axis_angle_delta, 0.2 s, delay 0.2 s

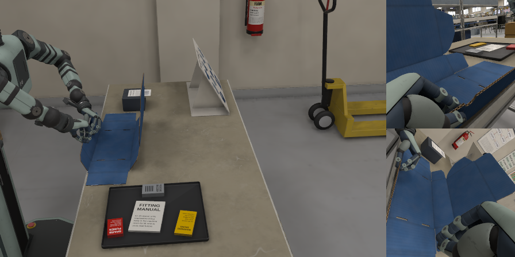R 373 -251 179, 10 13 -99, 61 78 16, 0, tips 12 36 103, 19 42 105, 4 41 105, -10 42 102. L 352 14 59, -12 -71 -70, -93 33 -17, 0, tips 13 -34 104, 18 -44 106, 3 -45 105, -10 -42 102. Base. Camera 673 -1579 975, 7 86 -50, 100 -9 -1

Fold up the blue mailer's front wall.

right position: 0.0 0.0 0.0; thumb: 0.1 0.0 0.0; index: -0.1 -0.2 0.0; middle: 0.0 -0.1 0.0; ring: 0.0 0.1 0.0
left position: 1.5 -0.1 0.3; rotation: 0.08 1.00 -0.05 18.7; thumb: 0.4 -3.6 -2.3; index: -0.3 2.7 -1.5; middle: 0.1 0.9 -0.4; ring: 0.2 0.8 -0.4
base: 0.0 0.0 0.0
